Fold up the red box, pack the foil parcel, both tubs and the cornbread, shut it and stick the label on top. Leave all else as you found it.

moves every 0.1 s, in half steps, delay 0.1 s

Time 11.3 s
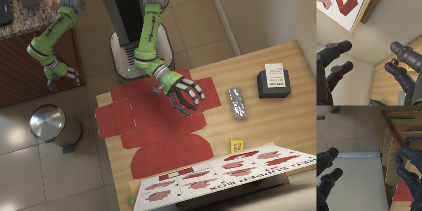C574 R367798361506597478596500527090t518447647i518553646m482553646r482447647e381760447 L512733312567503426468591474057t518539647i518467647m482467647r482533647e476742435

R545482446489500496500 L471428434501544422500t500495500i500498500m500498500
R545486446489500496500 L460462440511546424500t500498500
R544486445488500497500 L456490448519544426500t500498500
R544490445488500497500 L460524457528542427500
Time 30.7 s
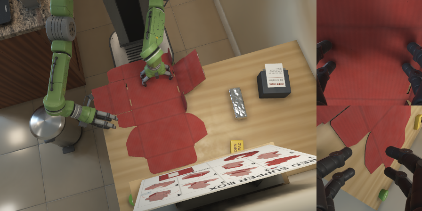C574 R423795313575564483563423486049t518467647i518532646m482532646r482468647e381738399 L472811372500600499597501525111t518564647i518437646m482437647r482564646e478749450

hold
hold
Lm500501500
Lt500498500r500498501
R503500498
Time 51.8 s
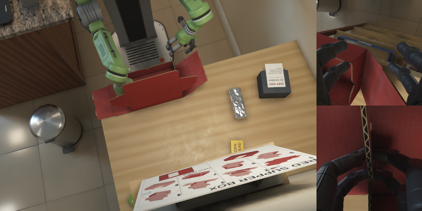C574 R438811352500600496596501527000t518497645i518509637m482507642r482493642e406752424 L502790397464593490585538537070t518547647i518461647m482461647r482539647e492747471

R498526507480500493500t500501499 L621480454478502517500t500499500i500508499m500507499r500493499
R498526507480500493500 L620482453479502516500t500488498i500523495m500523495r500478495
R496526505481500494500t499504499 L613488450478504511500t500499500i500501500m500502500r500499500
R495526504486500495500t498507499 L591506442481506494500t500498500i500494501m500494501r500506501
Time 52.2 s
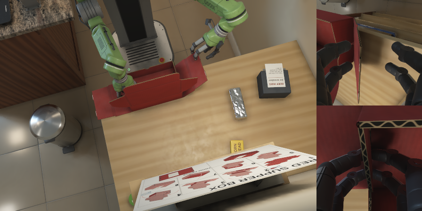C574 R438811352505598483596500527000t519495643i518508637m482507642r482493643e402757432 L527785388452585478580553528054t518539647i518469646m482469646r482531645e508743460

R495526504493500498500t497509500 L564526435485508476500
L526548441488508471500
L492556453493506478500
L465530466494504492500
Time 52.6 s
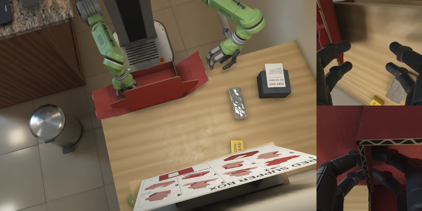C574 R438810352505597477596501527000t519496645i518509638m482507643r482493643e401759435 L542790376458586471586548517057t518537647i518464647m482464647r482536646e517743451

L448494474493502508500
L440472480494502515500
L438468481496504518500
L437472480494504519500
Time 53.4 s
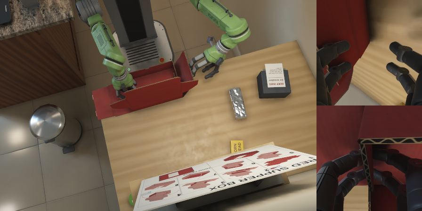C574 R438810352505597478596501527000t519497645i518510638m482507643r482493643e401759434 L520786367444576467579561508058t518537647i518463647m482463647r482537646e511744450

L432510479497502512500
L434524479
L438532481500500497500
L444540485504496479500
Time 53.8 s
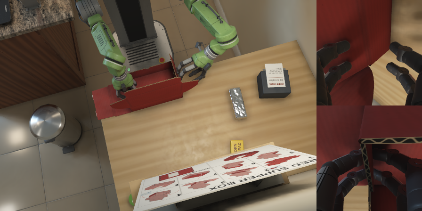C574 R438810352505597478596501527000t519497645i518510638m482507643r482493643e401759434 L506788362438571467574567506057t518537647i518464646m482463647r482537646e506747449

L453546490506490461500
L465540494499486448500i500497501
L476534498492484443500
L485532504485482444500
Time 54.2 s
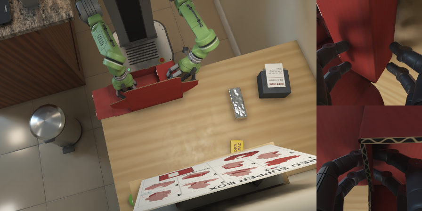C574 R438810352505597478596501527000t519497645i518510638m482507643r482493643e401759434 L497796360457584465587549511060t518537647i518462646m482463647r482537646e496752453

L492528506480482447500
L500526510473480450500i500503500
L504526512468480454500
L509524516465480456500i500504500
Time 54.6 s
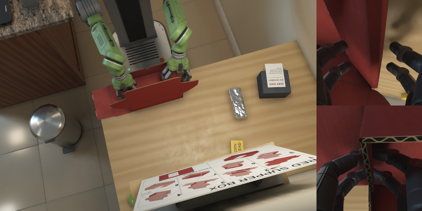C574 R438810352505597478596501527000t519497645i518510638m482507643r482493643e401759434 L495801361495587451597517519061t518537647i518460647m482463647r482537646e486761466

L514520515463482460500i500505500
L512514509474488475500
Li500505500
L504502499498498497500
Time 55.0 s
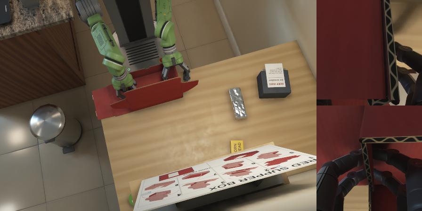C574 R438810352506597477596501527000t519497645i518510638m482507643r482493643e401759434 L498804364521572434596498529060t518537647i518461647m482463647r482537646e482767481

Li500505500
hold
Rt499500499i500487495m500491496r500510496 Lt500497500i500502500m500503500r500497500
Rt500500499i500495499m500497499r500503499 Lt500495500i500500499m500505500r500495500
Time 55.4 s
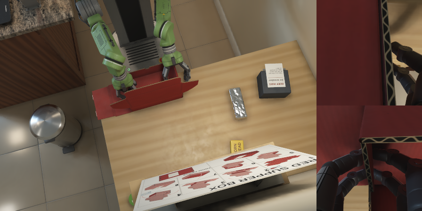C574 R438810352506597477596501527000t519497645i518510638m482507643r482493643e401759434 L498804364523571433595497530059t518537647i518462647m482463647r482537646e482768482

Rt500499500i500500501m500501500r500499500
Rt500499501i500501500m500501500r500499500 L500502497t500495500m500505500r500495500
Rt500498502i500501500m500502500r500498500 Lt500495500i500501500m500505500r500495500
Rt500497502i500500499 Lt500495500i500500501m500505500r500495500
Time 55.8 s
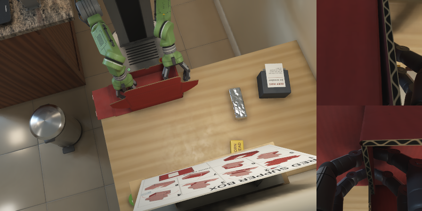C574 R438811352506597477596501527000t519497643i518512640m482509643r482492644e401759435 L498804364523571433595497530056t518532647i518461646m482468647r482532647e482768482

Rt500496503 Lt500495500m500505500r500495500
R502526503t500494504 Lt500495500m500505500r500495500
Ri500498499m500499500r500501500 Lt500495500i500501500m500501500r500495500
Rt500493505i500497499m500497500r500502500 Lt500495500i500500499r500495500
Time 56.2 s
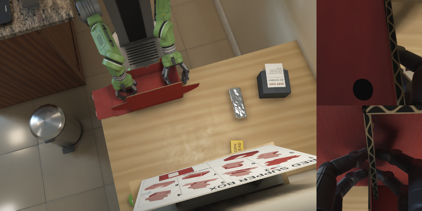C574 R438811352506597477596501527000t519498642i518514639m482510643r482490643e401759435 L498804364523571433595497530051t518526647i518459647m482472647r482527647e482768482

Rt500492506 Lt500495500r500495500
Rt500491506 Lt500495500r500495500
Rt500490506i500496499 Lt500495500r500495500
Rt500489506m500498499r500502499 Lt500495500r500495500
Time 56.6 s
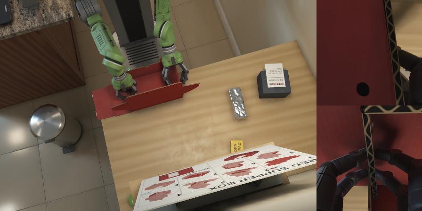C574 R438811352506597477596501527000t519498643i518514639m482508643r482491644e401759435 L498804364523571433595497530046t518520647i518458646m482471647r482521647e482768482

Lt500495500i500500501m500501500r500495500
Rt500488507 Lt500495500r500495500
Rt500488507i500496499 Lt500495500r500495500
Rt500487507i500496498r500503498 Lt500495500r500495500
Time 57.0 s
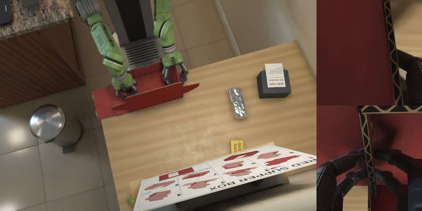C574 R438811352506597477596501527000t519497643i518513640m482508643r482491644e401759435 L498804364523571433595497530040t518514647i518457647m482471647r482515647e482768482

Rt500486507m500497498 Lt500495500i500500499r500495500
Lt500499500r500495500
Rt500486507 Lt500501500r500495500
Rt500485507 Lt500498499i500502500m500503499r500498499
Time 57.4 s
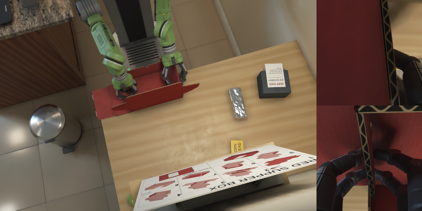C574 R438811352506597477596501527000t519496644i518512639m482508643r482491643e401759435 L498804364523571433595497530037t518510647i518457646m482470647r482510647e482768482

Rr500503499 Lt500486494i500521498m500521494r500482491
Rt500484507r500504499 Lt500474486i500540490m500538484r500467478
R498528501m500497499 Lt500469479i500549482m500547474r500458467
R498518501r500504498 Li500531488m500540477r500462470
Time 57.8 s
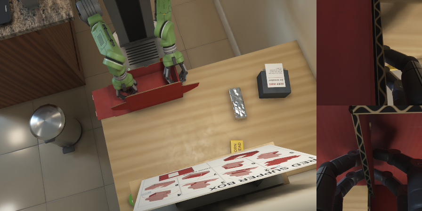C574 R438810352505597477596501527001t519495645i518512639m482508643r482491644e401759435 L499804364523571433595497530011t518503644i518476644m482480645r482503644e482768482

R495508504r500504498 L490500497t500476483i500523491r500466474
R488508511 L482498506m500538478
R480510520t500490504i500501501r500504498 L479496516t500478485r500468476
R483512520t500492503i500501501m500496498 L485496516
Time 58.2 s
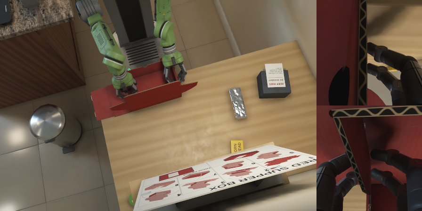C574 R438810353506597477596501527004t519489648i518510638m482508643r482492643e401759436 L498805365523571433596497529006t518500642i518479644m482481644r482501642e482768483

Rt501494502i500499501
R496512508t501496501i500498500
Rt501497501i500496500 Lt501479486i500524490r500469476
Rt502498500i500496499m500496498r500505498
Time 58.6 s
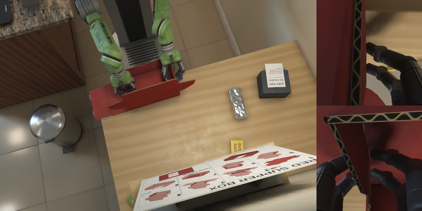C574 R436810355506597476596501527004t518489648i518509639m482508643r482492643e399760438 L496805366523571433596497529005t518500642i518478644m482480644r482500642e481768485

Rt502499500i500495499
R496516505t502500500i500496499m500495498 L498502501500496497500t500485491i500516495m500531485r500477485
R496524505t502501499i500496499 L496506501501492492500t500491495i500506499m500523491r500484492
R498528507t502502499 L494514499502490489500t500495497i500499500m500516494r500490495
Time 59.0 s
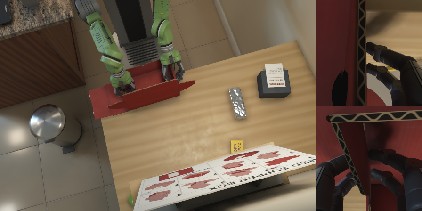C574 R436810354506597476596501527000t519489647i518506638m482508643r482492643e399760438 L496805366525571434595495530006t518500643i518478644m482480644r482501643e481768485

Ri500496499 L497522500t500497499i500496501m500513496r500493497
Rt502503500i500496499 L499532498t500498499i500494501m500510497r500495498
Rt502504499i500496499 L500542500503498500500t500499500i500493501m500508498r500496499
Rt502505499i500496499 L500550500t500498499i500497501m500505499r500495497
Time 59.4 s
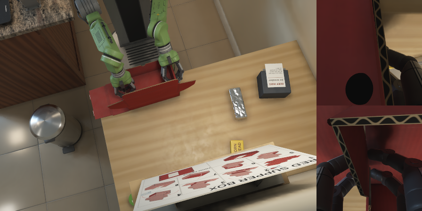C574 R436810354506597475596501527000t518489646i518505638m482507643r482492643e399760438 L496806366530569434594492534014t518503644i518473645m482480644r482503644e481768484

Rt502506499i500495499 L501558502t500498499i500498500m500504499r500495497
Rt503507498i500495498 L501560502i500499501m500503500
Lt500498499i500498500r500496498
R500528503504502499500t503508498 L506556498m500503499
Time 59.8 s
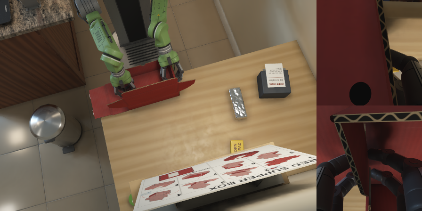C574 R436810355506597475596501527000t518490647i518505639m482507643r482492643e399760438 L495807367528572437594492533019t518505645i518470646m482479645r482505645e481768482

Rt503509497i500494497 Li500498500m500503499r500496498
Rt503510497
hold
Rt503510496i500493496m500495498 Li500499500
R502528503t503511496 L506544498
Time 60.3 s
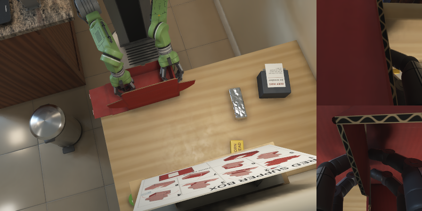C574 R436810355506597475596501527000t519491647i518505639m482507643r482492643e399760438 L495807367527574438594493532021t518505645i518468646m482479645r482505645e481768481

Ri500492496m500494499 L506530498491494492500i500499500m500502500
Rt503511495 L506514498490492490500t501498499r500496499
Rt503512495i500491495 L505500496490492490500
Rt503512495 L503494498m500504499
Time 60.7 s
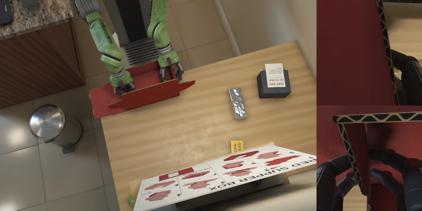C574 R435810355505597475596502527000t519492646i518505639m482507643r482492643e399760438 L495807367529573439594491534021t518504645i518467646m482477646r482504644e481768481

Rt503512495i500490495m500495497 L502494496492496493500
Rt503512495 L502502499
Ri500489495 L500516500
Rt502513494 L501526502
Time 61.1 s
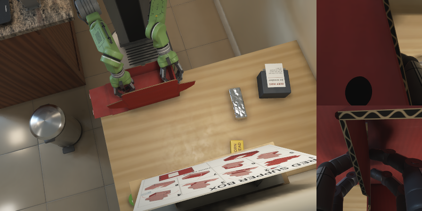C574 R435810354505597476596502527000t520492646i518506638m482507643r482492643e399760438 L496806366533571437593489536021t519504645i518467646m482476646r482504645e481768482

Ri500488494 L501536502
L502544503r500497498
Rt502514494i500487494m500494497 L504552502
L505556504
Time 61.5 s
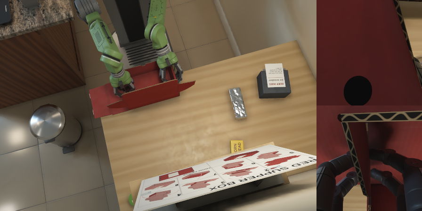C574 R435810355506597475596501527000t519492646i518506638m482507643r482492643e399760438 L495807366534570437592489537022t519506645i518468645m482479645r482506645e480768481

Ri500486493
hold
Rt502515494i500485493 L510552507
hold
Ri500484492 L510544507
Rt502515493r500505498 L510528507502506499500
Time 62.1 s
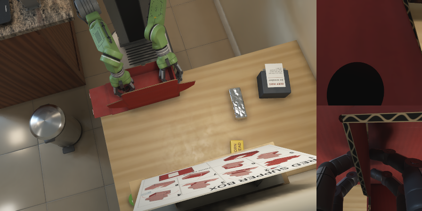C574 R435810355506597475596501527000t519493646i518506639m482507643r482492643e399760438 L495808365533570437592491538022t519508646i518470643m482479645r482508645e480768481

L510510507502508499500
Rt502515493i500483491 L509494506500508500500
Rt502515493i500482491 L509488506
L507488502
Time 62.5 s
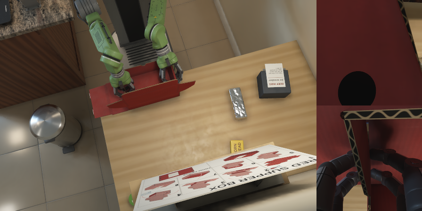C574 R435810355505597476596501527000t519493646i518506639m482507643r482492643e399760438 L495807366533570437592490537023t519507646i518469645m482477645r482507645e480768482

Ri500481490 L504500502m500506498r500496499
L503516500m500507498r500498499
Rt502516492 L503526500
Rt502517492i500481489 L501536502
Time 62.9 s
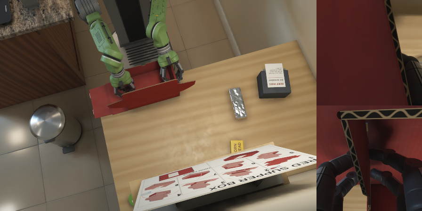C574 R435810355505597476596502527000t519492646i518505639m482507643r482492643e399760438 L496806366532570436593490536022t519505645i518467646m482477645r482505645e481768483

Ri500480489m500494497 L504546502m500505499r500497499
L505554504m500502500r500496498
Ri500480488 L507556502498504501500r500495498
Rt502517492i500479488
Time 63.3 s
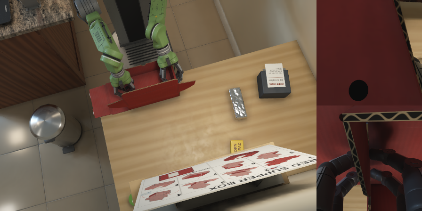C574 R435810355505597476596501527000t519493646i518505639m482507643r482492643e400760438 L495808366532571437593491536023t519507646i518468645m482480645r482507645e481768481

L509554506
Rt502518491i500479487
Ri500478487
L508542504499508498500t500497499i500499501m500501500r500497499
Ri500478486 L507522502497512502500t500499500i500500501m500501500r500499500
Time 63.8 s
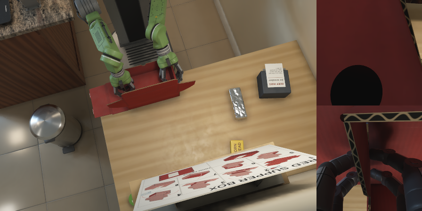C574 R435810355505597476596501527000t519493646i518505639m482507643r482492643e400760438 L495808366532571437593492537023t519508646i518469644m482480645r482508645e481768481

Ri500477486 L506506501496514505500t500501500i500499500m500499500r500501500
Rt501518491 L506494498495514506500t500501500i500497500m500498500r500501500
Ri500477485 L506486498495514506500t500501499i500497500m500498500r500501499
Ri500476485 L504484499495512506500t500502499i500496500m500499500r500501499
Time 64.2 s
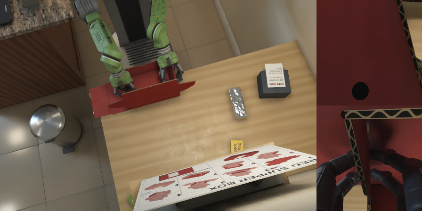C574 R435810355505597476596501527000t520493645i518506639m482507643r482492643e399760438 L494807366528571436594494533026t519511647i518469645m482477645r482511646e481768482

Rt501519491 L503490500t500504499i500496500m500498499r500503499
Ri500476485r500506498 L502496499t500503500i500497500
Li500498500r500502500
Rt501520490i500476484 Li500499500
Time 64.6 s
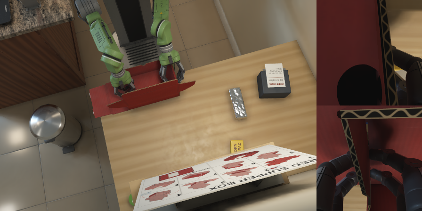C574 R435810355505597476596502527000t519493646i518505638m482507643r482492643e399760438 L495804366523571433596497529035t519514646i518463645m482473645r482513645e481768484

hold
Ri500475484 Lm500501500
Li500501500
Rt501521490i500475483 L502506496
Li500502500
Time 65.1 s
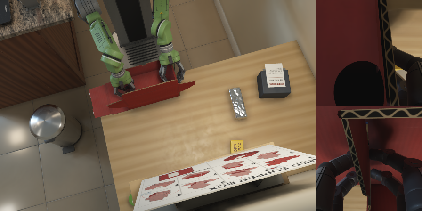C574 R435810355505597476596502527000t519493646i518505638m482507643r482492643e399760438 L495804366522571433596497528037t519514646i518462645m482473645r482514645e481768484

L503504498
Ri500474482 Li500503500m500502501
Rt500521489
Rt500522489 Lt500498501i500500502m500497502r500500502
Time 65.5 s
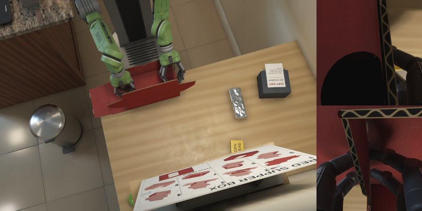C574 R435810355505597476596502527000t519493646i518505638m482507643r482492643e399760438 L495805365522571433596497528036t519514646i518462645m482473645r482514645e481768484

Lt500496501m500497501r500498502
Ri500473481 Lt500496500r500497501
Lt500494500r500495500
Lt500494500i500501500m500499500r500494500
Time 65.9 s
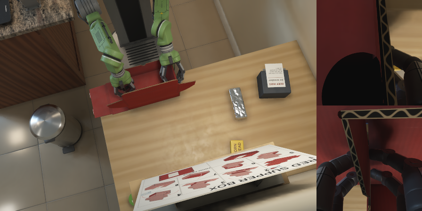C574 R435810355505597476596502526000t519493646i518505638m482507643r482492643e399760438 L495805366522571433596497528034t519511647i518461647m482471647r482513647e481768484

Rt501523488 Lt500495500i500501500r500495500
Rr500505498 Lt500500499r500494500
Ri500472480 Lt500488493i500519497m500518495r500483491
Lt500476486i500538489m500536486r500469479
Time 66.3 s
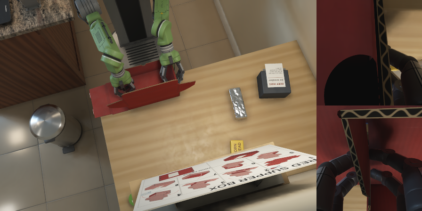C574 R435810355505597476596502526000t519493646i518505638m482507643r482492643e399760438 L495805366522571433596497528031t519507647i518461647m482470647r482508647e481768484

Lt500468478i500549479m500546475r500459466
Rt500524487 Lt500473481i500534483m500536480r500464470
Lt500475482i500526487m500533482r500466473
Ri500472479 Lt500476483i500526488
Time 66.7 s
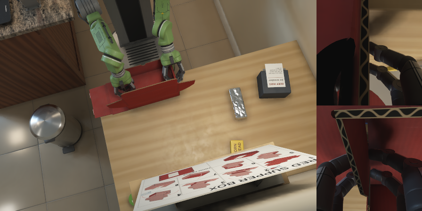C574 R435810355504597476596502527000t519492646i518505638m482507643r482492643e399760438 L496805366523571433596496529003t519501643i518482642m482482643r482501643e481768484

hold
Ri500471479
Lt500478486i500523490m500529485r500469477
L492506496500494497500t500483490i500517494m500523490r500475483
Rt500525487 L493514498501490492500t500485492i500512496m500519493r500479487
Ri500471478 L493522498t500487493i500509497m500515494r500481489
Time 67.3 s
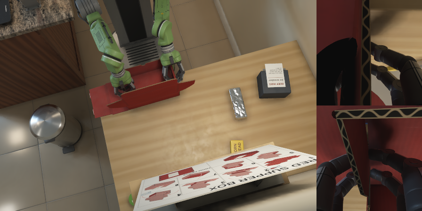C574 R435810355504597476596502527000t519492646i518505638m482507643r482492643e400760438 L496805366524571434595495530003t519501644i518482643m482482644r482501643e481768483

L493530498t500489494i500507498m500513496r500483491
L494540499i500505499m500514495r500483490
Rt501525486 L494550499502498499500t500489494i500504499m500513495r500484490
Rm500493498 L496560498t500490495i500503500m500512496r500485492
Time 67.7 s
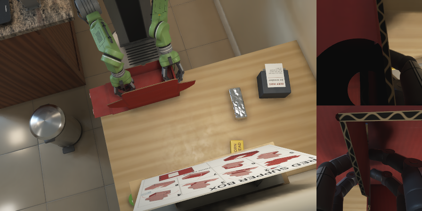C574 R435810355504597476596502526000t519492646i518505638m482507643r482492643e400760438 L496806366528570434594493532004t518502644i518482643m482482644r482502644e481768483

L494568499i500502500m500511496r500486492
Rr500506498 L497568500
L497566500t501490495m500510497
Ri500471477m500494497 Li500501500r500486493
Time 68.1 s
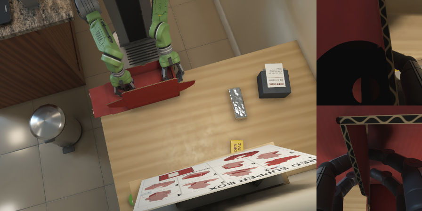C574 R435810355504597476596502527000t519492646i518504638m482507643r482492644e400760438 L496807366527572435595494532005t517503645i518482643m482483643r482503644e481767481

hold
Rt501526485 Lt501486492i500506498m500514495r500481489
Lt501477485i500521491m500527487r500469479
Rm500494496r500507497 Lt501473481i500527486m500533481r500464472
hold
